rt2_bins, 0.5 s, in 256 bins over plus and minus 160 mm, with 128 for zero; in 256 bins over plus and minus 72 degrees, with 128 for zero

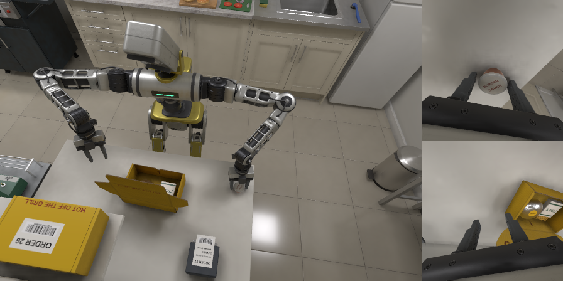R 357 -269 182, 31 14 -94, -41 91 0, 50. L 359 370 23, 25 4 -97, -16 99 0, 63. Base. Camera 843 239 1118, -56 -2 -83, -9 100 4

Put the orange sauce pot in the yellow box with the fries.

0 128 128 128 128 128 128 138 128 128 127 128 128 128 116 128 128 128
